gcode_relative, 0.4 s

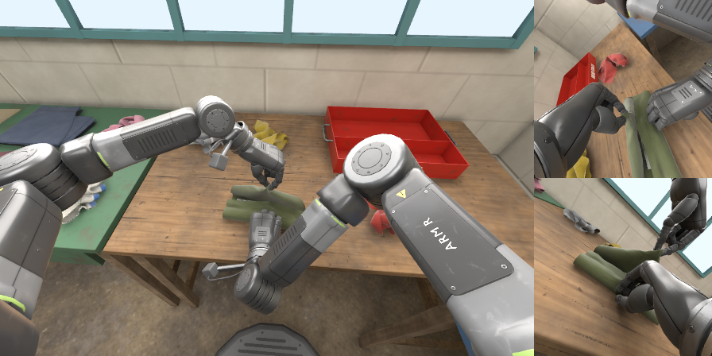R 406 48 819, 54 0 -84, 84 0 54, 3, tips 15 38 124, 21 56 126, 4 55 125, -12 56 122, -27 58 110. L 452 30 940, 0 0 -100, -6 100 0, 0, tips 7 -44 122, 17 -54 124, 7 -45 63, -10 -43 56, -22 -42 51. Base. Head 4 46. Camera 94 7 1378, 66 5 -75, 7 -100 0

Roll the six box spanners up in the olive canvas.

T1 G91 G1 X-14.6 Y-3.8 Z7.2 A0.0 B1.8 C-1.1 S10.1
T1 M100 (thumb) 0.2 -3.1 -0.4
T1 M100 (index) 0.0 3.5 -0.1
T1 M100 (middle) -0.9 3.4 0.2
T1 M100 (ring) 0.0 3.2 0.0
T1 M100 (little) 0.2 2.8 0.0
